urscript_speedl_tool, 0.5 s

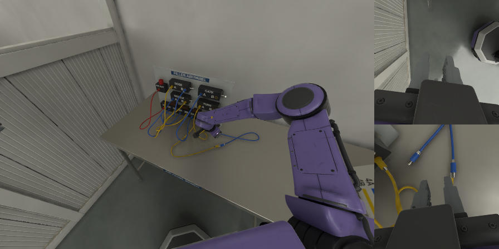R 173 579 482, 44 85 30, 54 2 -84, 25. L -648 309 286, 15 96 23, 83 0 -56, 25. Base. Head -11 46. Camera 692, 0 72 70, 100 0 0

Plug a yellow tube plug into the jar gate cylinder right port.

speedl(in_tool([-0.037, 0.021, 0.073, -0.10, 0.00, 0.12]), a=5) # right
rq_move(188) # right
speedl(in_tool([0.000, 0.000, 0.000, 0.00, 0.00, 0.00]), a=5) # left
rq_move(188) # left
set_base([0.000, 0.000, 0.000])
set_head([0.00, 0.00])
